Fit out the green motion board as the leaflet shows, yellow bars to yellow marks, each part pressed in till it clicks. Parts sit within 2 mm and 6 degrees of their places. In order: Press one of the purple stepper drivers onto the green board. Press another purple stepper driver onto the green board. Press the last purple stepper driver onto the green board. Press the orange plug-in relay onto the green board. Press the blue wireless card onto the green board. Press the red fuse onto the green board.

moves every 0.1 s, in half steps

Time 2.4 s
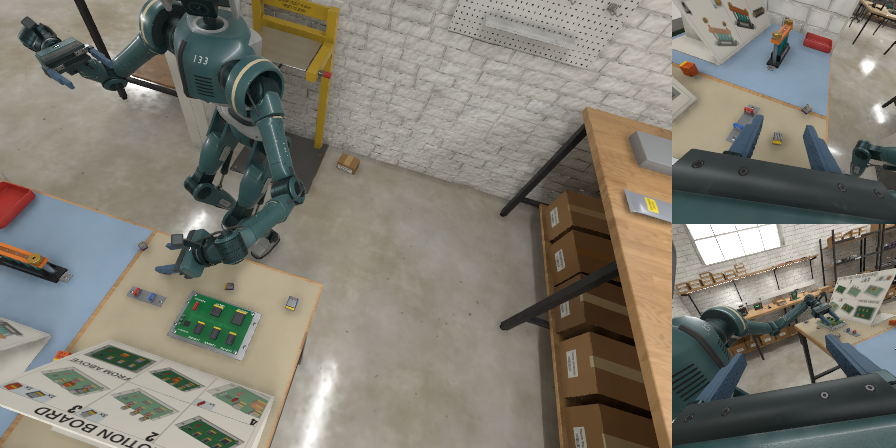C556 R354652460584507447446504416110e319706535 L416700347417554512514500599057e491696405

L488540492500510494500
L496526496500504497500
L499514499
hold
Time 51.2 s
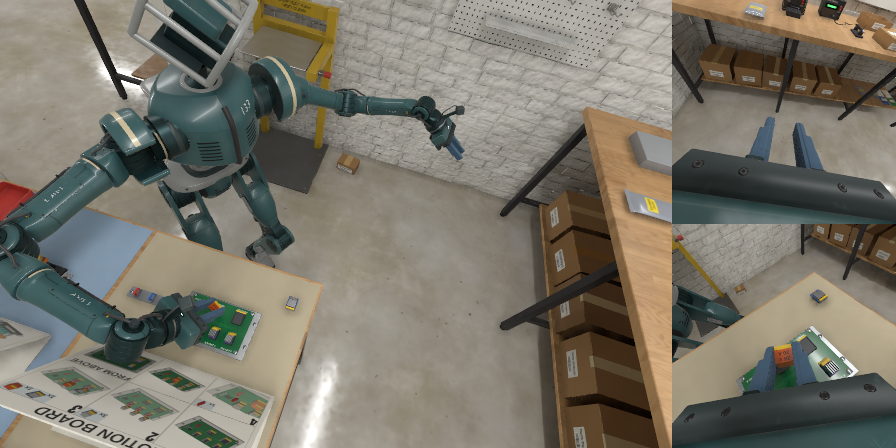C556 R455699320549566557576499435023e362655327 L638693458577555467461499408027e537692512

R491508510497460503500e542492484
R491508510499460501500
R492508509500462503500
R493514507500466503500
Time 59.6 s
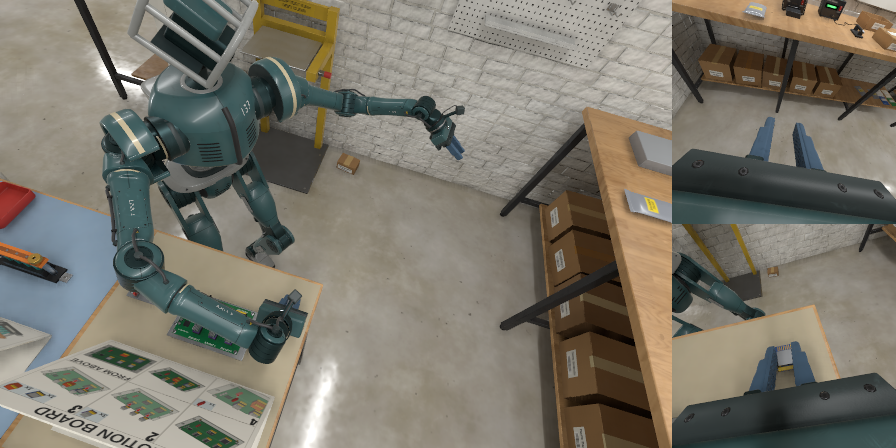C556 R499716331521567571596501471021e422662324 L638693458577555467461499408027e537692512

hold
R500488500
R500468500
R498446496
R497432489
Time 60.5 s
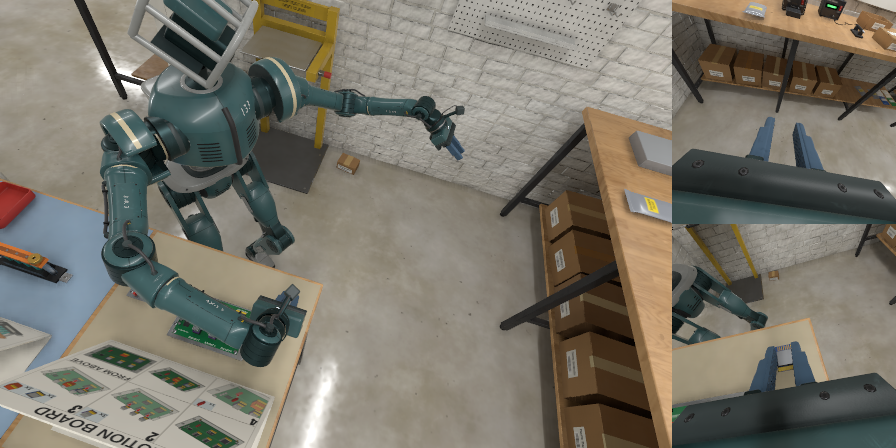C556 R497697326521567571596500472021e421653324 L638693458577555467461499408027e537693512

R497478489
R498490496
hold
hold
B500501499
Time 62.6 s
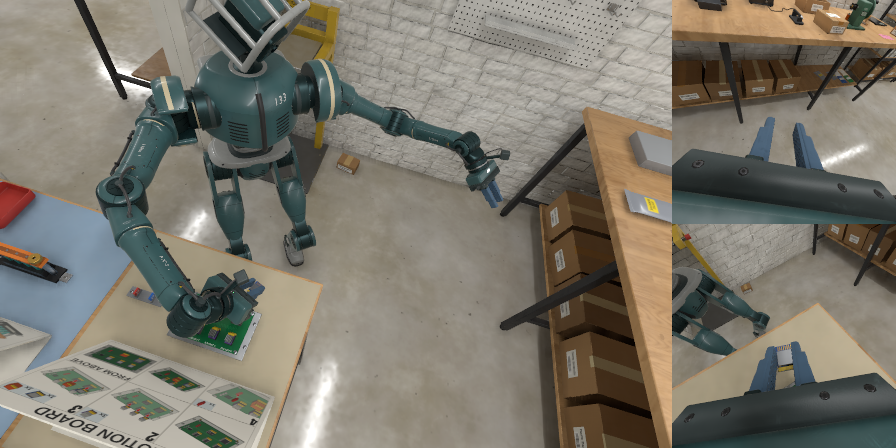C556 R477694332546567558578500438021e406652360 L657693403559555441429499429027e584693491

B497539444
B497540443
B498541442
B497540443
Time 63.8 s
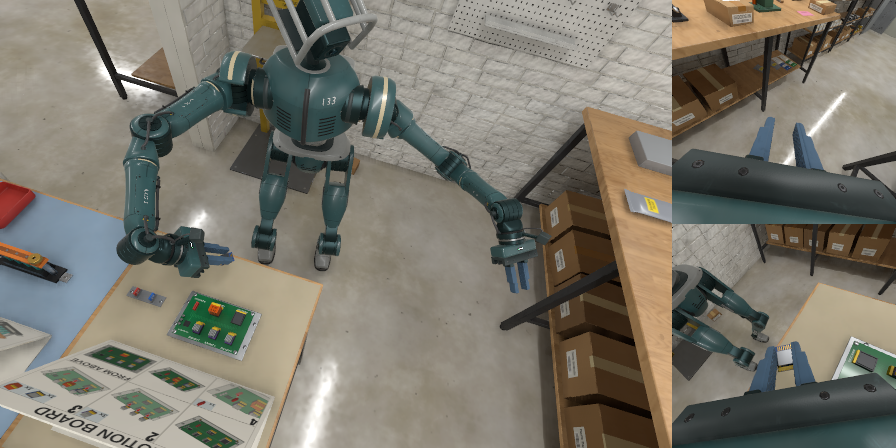C556 R457694351568567530541500409021e408652408 L651693331525555420405500470027e627692442

B498527462
B498524465
B498522469
B498519473
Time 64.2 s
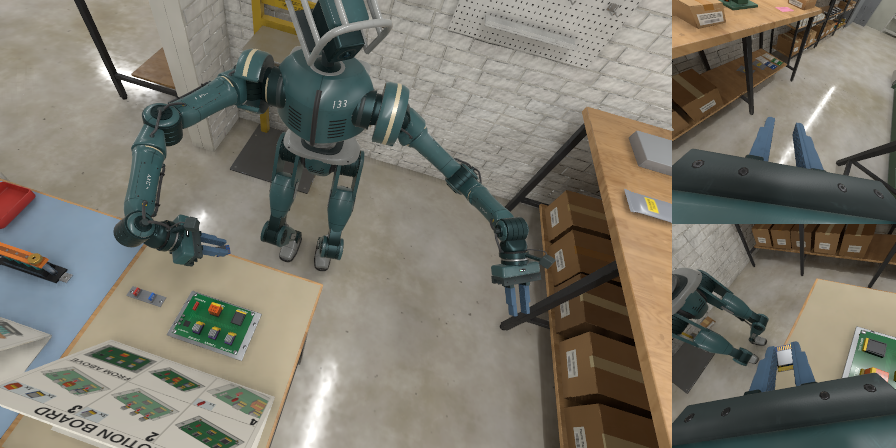C556 R455694356571567523531500405021e412652418 L645693315516555418402499480027e632693429

B498516477
B499513481
B499509486
B499506491
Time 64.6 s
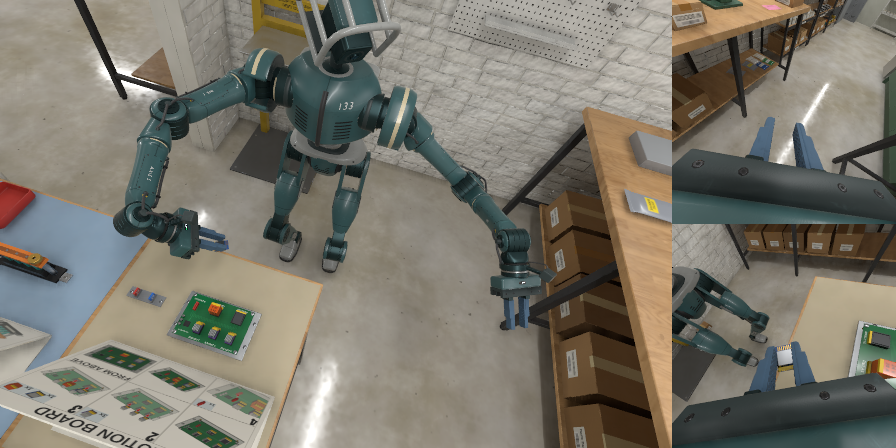C556 R453694359572567519525500403021e414652424 L640693307511555417401499486027e635693421

hold
hold
hold
hold
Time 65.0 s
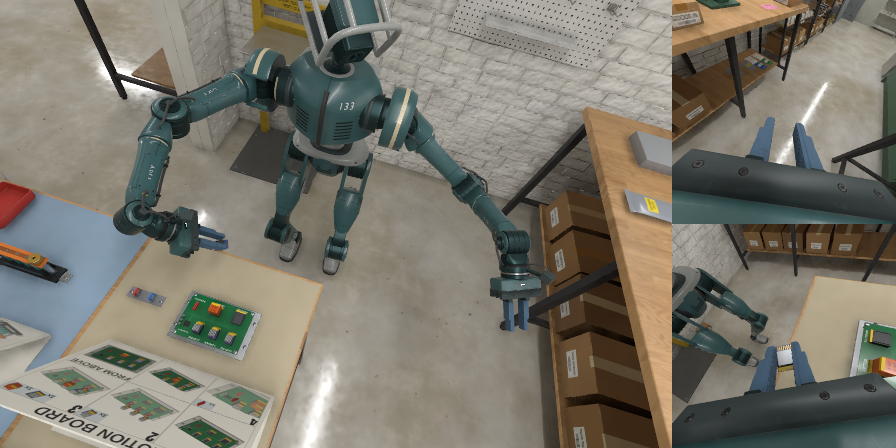C556 R453694359572567518525500403021e414652424 L640693307511555417401499487027e635693421

hold
hold
Re499512499
Re497522500
R500502500
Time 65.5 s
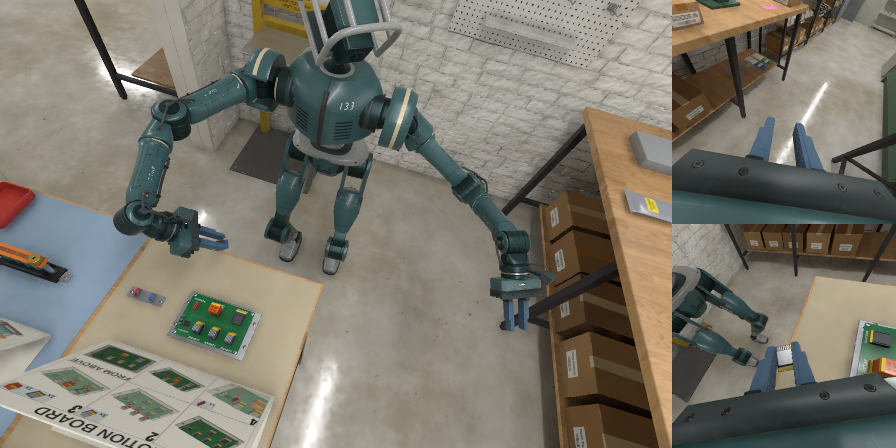C556 R453694359572567518525500403021e414654424 L640693307511555417401499487027e635693421

Re499520499
R503500500500502500500e494524503
R507500504500512500500
R513500507500520500500
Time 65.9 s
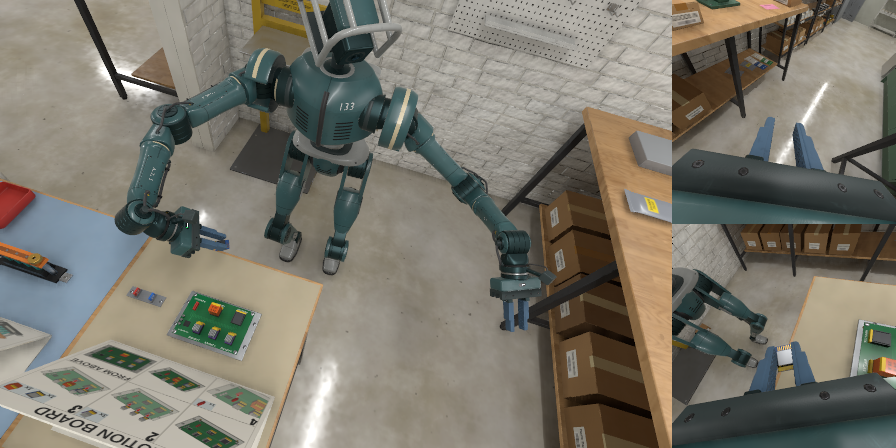C556 R454694359572567516521500402021e412658426 L640693306511555417401499487027e635693421

R517500508499528499500e455512543 Le500498500
R522500509499534499500
R520500510499536499500
R520500510500536497500
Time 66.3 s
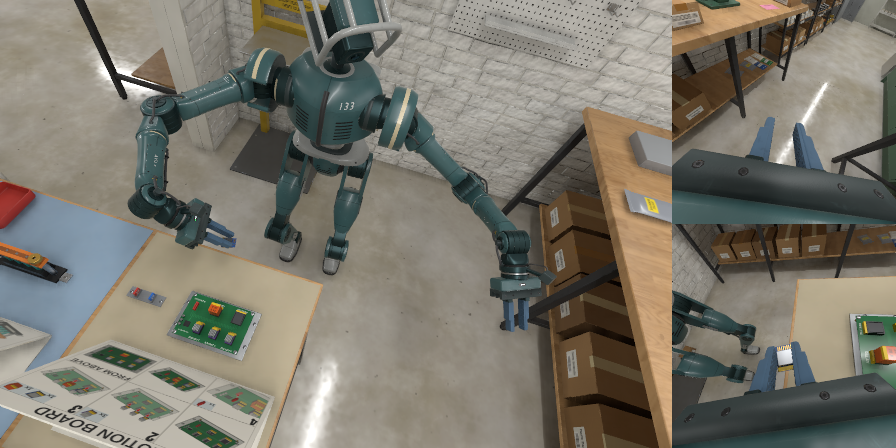C556 R458694362574567498498500400021e402659436 L640693307511555417401499487027e635692421

R520500508500538497500
R519500506500538500500
R517498502500536500500
R516500501499536499500
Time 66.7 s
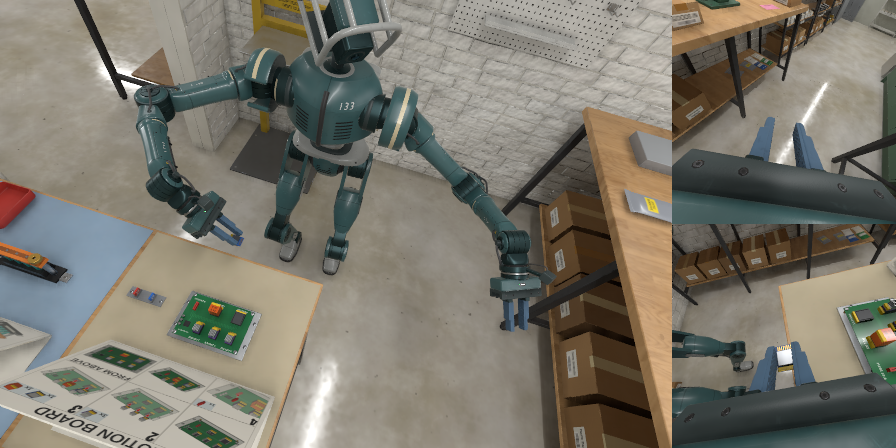C556 R462694363571567478470500404021e396659445 L640693307511555417401499487027e635692421

R514500497499536499500
R513500495499538499500
R512500492500538500500
R511500488500536500500
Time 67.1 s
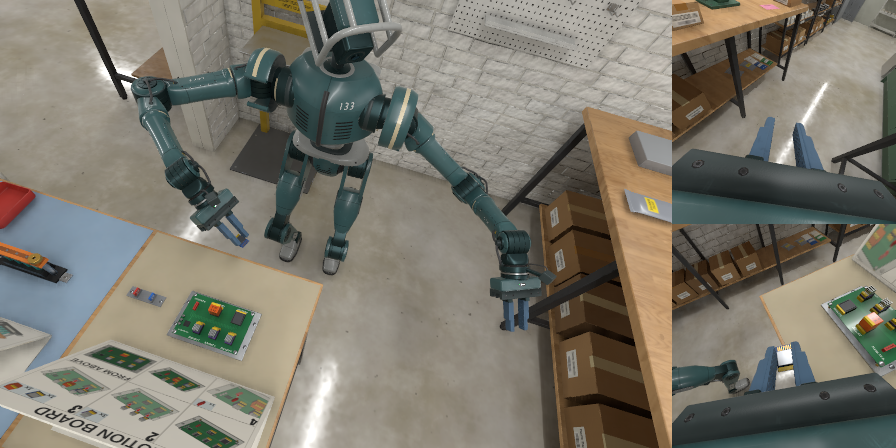C556 R465694362562567459445500416021e394656449 L640693307511555417401499487027e635693421

R509498484500536500500e503470497
R509500481499538499500e507464493
R508500477499538499500
R506500473500536500500
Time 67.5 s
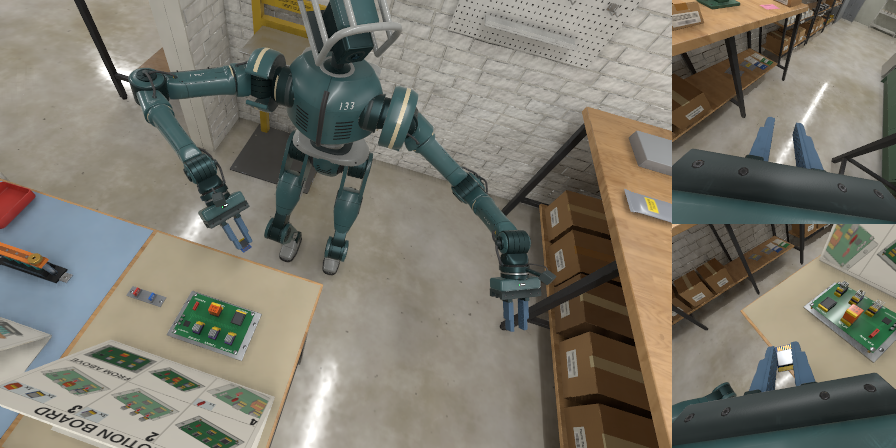C556 R467694358549567444425500434021e395649448 L640693307511555417401499487027e635693421

R504498469500536500500
R503502464500538500500
R501502457500538500500
R499500450499538499500e531492458
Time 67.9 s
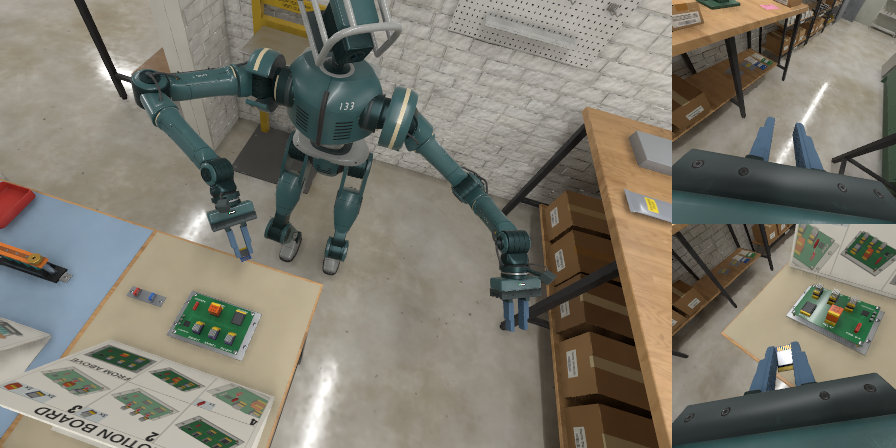C556 R468695350532567433410500457021e400646441 L640693307511555417401499486027e635692421

R498500446499538499500
R496500442499538499500
R495502438499538499500
R493502437500538500500
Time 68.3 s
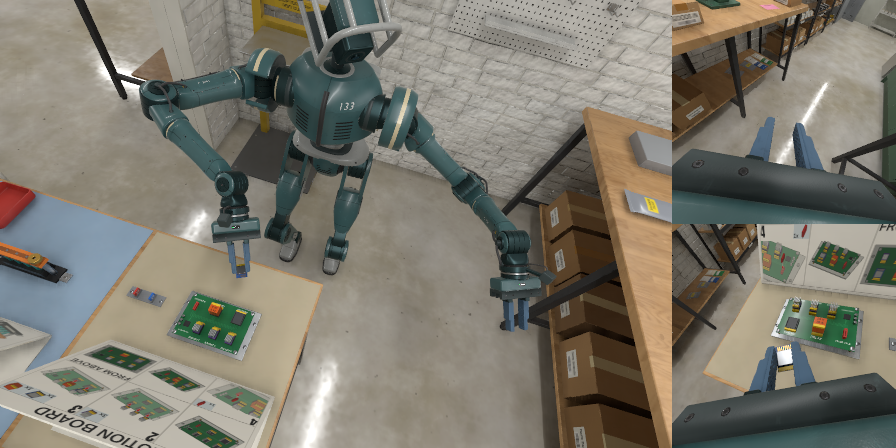C556 R467695339515567427402500480021e408647431 L640693307511555417401499486027e635693421

R494502435499538501500
R494500435499538501500e563498449
R493504437499538499500
R493508439499536499500
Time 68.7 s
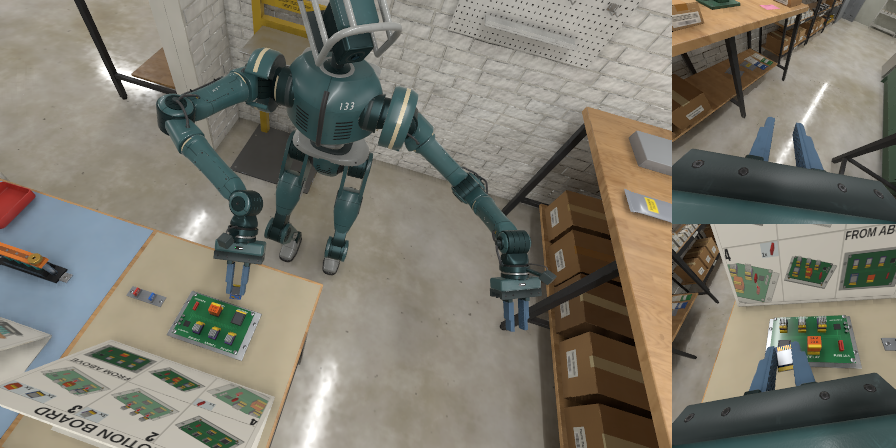C556 R466696324492567426401500511021e421647420 L640693307511555417401499486027e635692421

R494524448499530501500
R495534461499524501500
R498540479
R498534493500504500500
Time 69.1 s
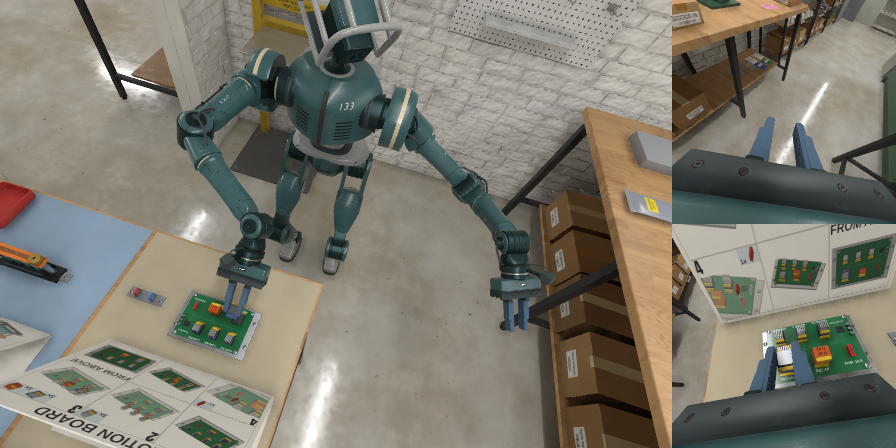C556 R465703315479567429404500528021e432652413 L640693307511555417401499486027e635692421

R497520500
R500508500
hold
hold
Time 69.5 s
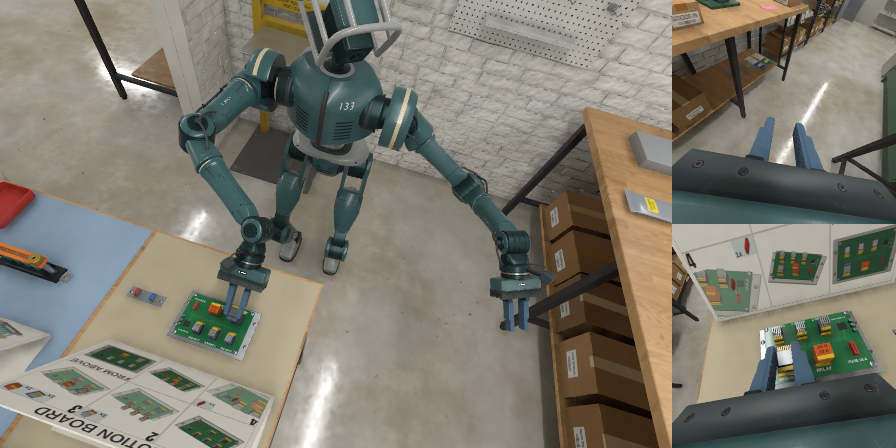C556 R465705315479567429404500529021e432654413 L640693307511555417401499487027e635692421

hold
R501502499487500505500
R504504498473500508500
R507504498468500508500
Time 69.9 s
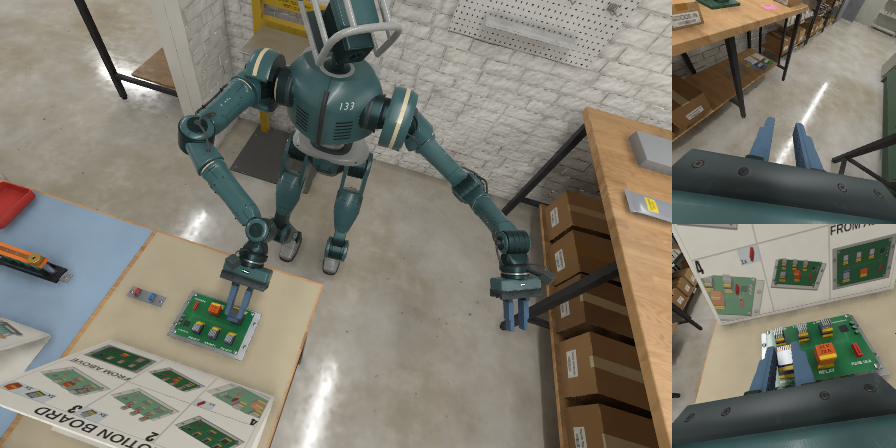C556 R465706315476557421404500529021e431655413 L640693307511555417401499487027e635693421

R507502498468500508500
R506502500472500510500e503512497
R506504500476500508500
R504512498486500503500
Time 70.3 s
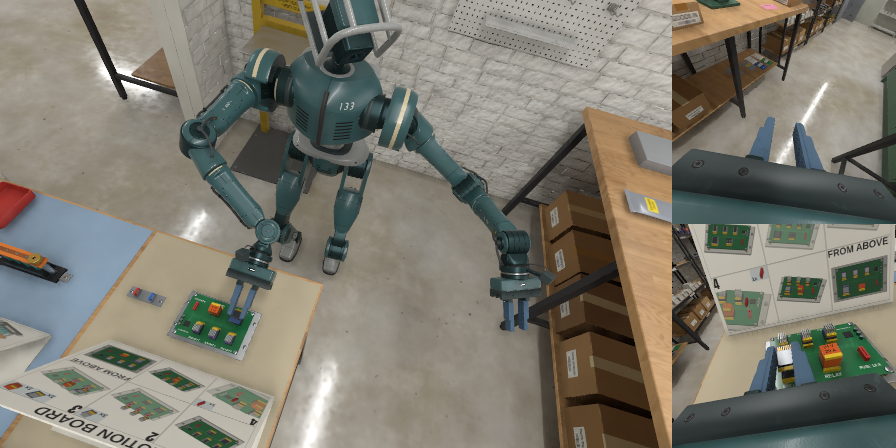C556 R467707315473539412404500530021e432658413 L640693307511555417401499487027e635693421

R503522500494500500500
R500520500
R500512500
R497514500
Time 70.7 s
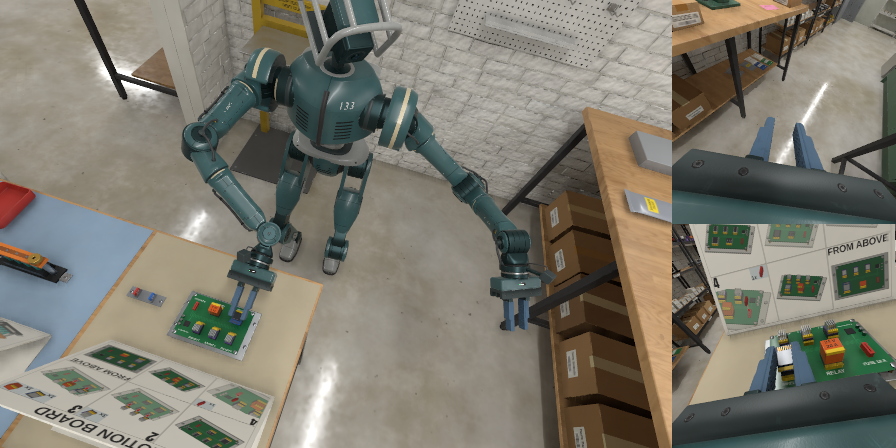C556 R466709314473537411405501530021e432661413 L640693307511555417401499487027e635692421

R496514502
R497514500
R499514499
R501514499
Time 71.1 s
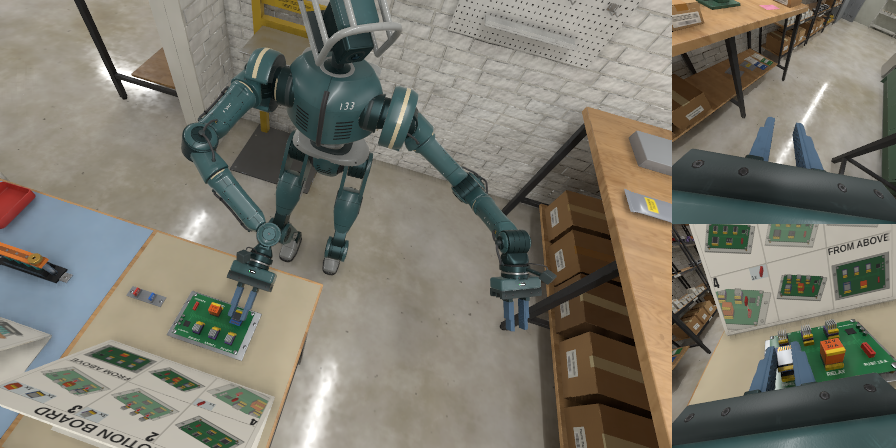C556 R466709314473537411405501530021e432661413 L640693307511555417401499487027e635693421

R504514501
R506514503
R506514505
R505516507
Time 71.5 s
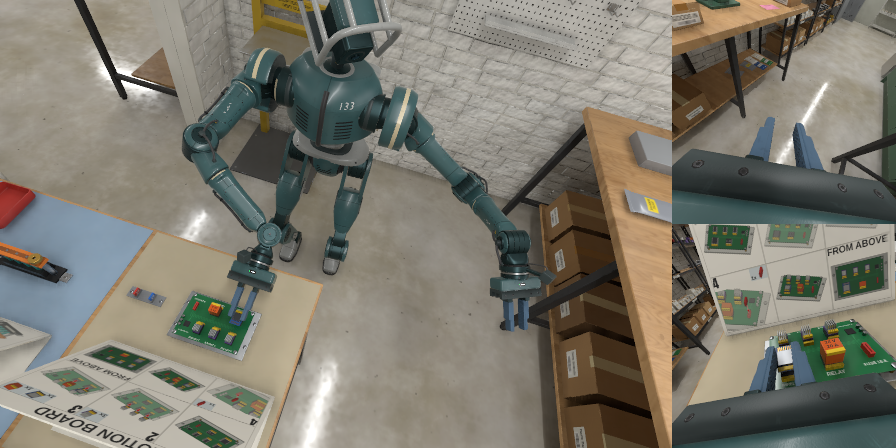C556 R466709314472536411405501530021e432662413 L640693307511555417401499487027e635693421

R502516507
R497516506
R496518504
R499522504
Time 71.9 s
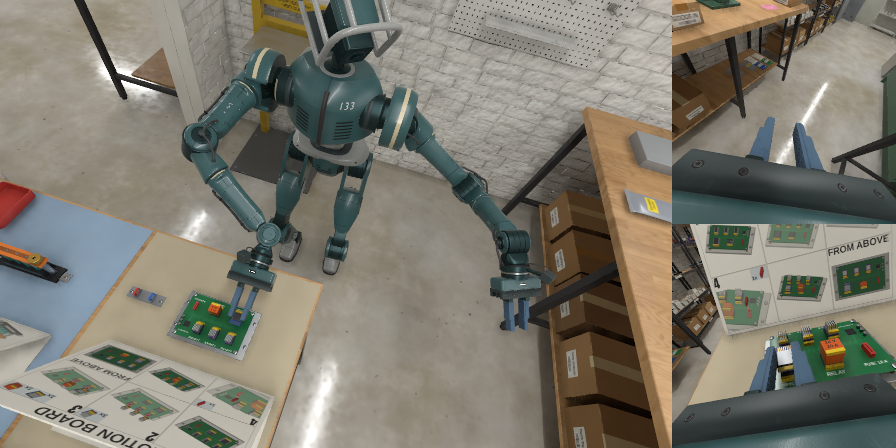C556 R466709314473536411404501530021e432662413 L640693307511555417401499486027e635693421

R502530504
R503540506
R503546508e507508498
R503546511
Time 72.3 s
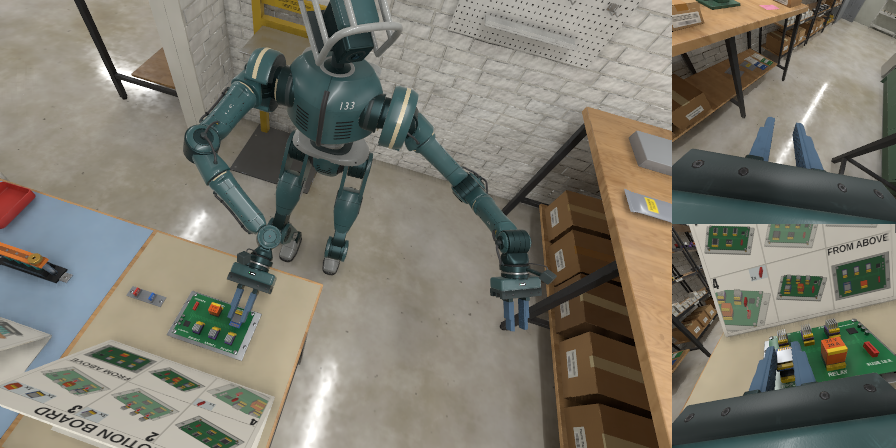C556 R466710313472534410405501530021e433663413 L640693307511555417401499487027e635692421

R505540513
R503526508
R503514506
R502506504
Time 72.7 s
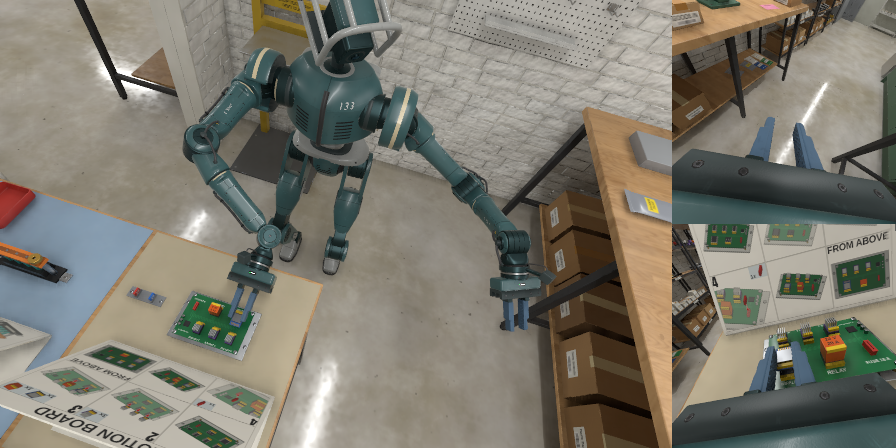C556 R466710314472536411405501530021e433662413 L640693307511555417401499487027e635693421

R502502504
R500500503
hold
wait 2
R501498501
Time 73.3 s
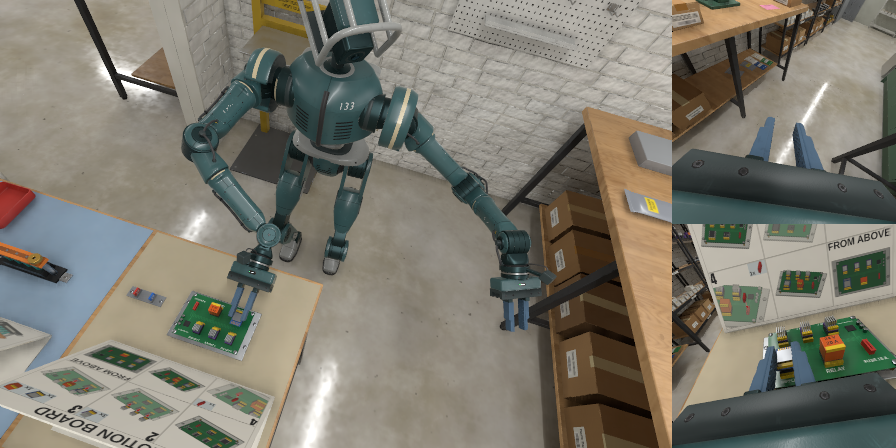C556 R466710314473538412405500530021e432661413 L640693307511555417401499487027e635692421

R504500498
hold
R506502500
R503502506
